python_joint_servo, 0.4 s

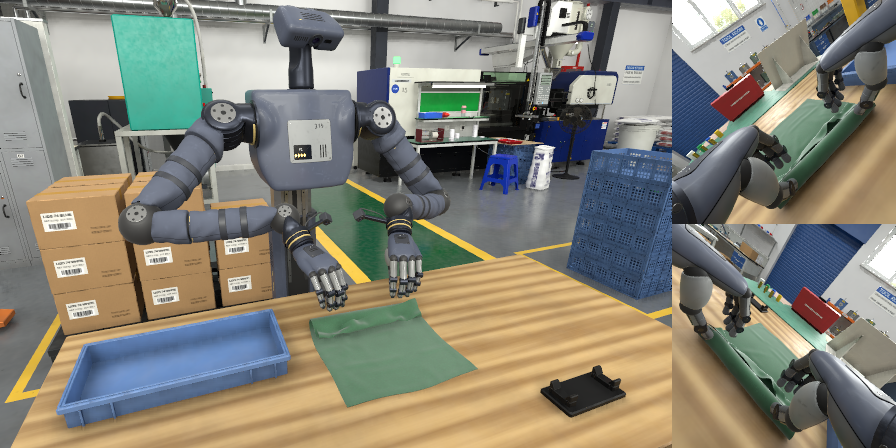R joints 41 43 -80 127 -3 -68 75, 450 -64 878, 26 13 -96, 92 25 29, 22, tips 15 28 125, 21 65 125, 4 65 125, -12 66 122, -28 67 110. L joints 14 38 -46 126 7 -58 42, 458 84 877, 24 -16 -96, -89 35 -29, 23, tips 15 -28 125, 21 -66 125, 4 -65 125, -12 -66 122, -28 -68 109. Torso joints 732. Base. Camera 1129 -337 1310, -87 36 -33, 38 93 0
right.servo_j([0.715, 0.744, -1.396, 2.212, -0.046, -1.192, 1.316])
right.gripper.move(0.022)
right.move_thumb(0.015, 0.028, 0.125)
right.move_index(0.021, 0.065, 0.125)
right.move_middle(0.004, 0.065, 0.125)
right.move_ring(-0.012, 0.066, 0.122)
right.move_little(-0.028, 0.067, 0.110)
left.servo_j([0.247, 0.664, -0.804, 2.196, 0.120, -1.021, 0.733])
left.gripper.move(0.023)
left.move_thumb(0.015, -0.028, 0.125)
left.move_index(0.021, -0.066, 0.125)
left.move_middle(0.004, -0.065, 0.125)
left.move_ring(-0.012, -0.066, 0.122)
left.move_little(-0.028, -0.068, 0.109)
torso.move(0.732)
base.move(0.000, 0.000, 0.000)

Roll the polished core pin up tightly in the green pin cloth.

right.servo_j([0.497, 0.764, -1.470, 2.275, -0.581, -1.170, 1.518])
right.gripper.move(0.023)
right.move_little(-0.028, 0.067, 0.109)
left.servo_j([-0.102, 0.678, -0.715, 2.273, -0.299, -0.699, 0.904])
left.move_thumb(0.015, -0.027, 0.125)
left.move_index(0.021, -0.067, 0.126)
left.move_little(-0.027, -0.068, 0.109)
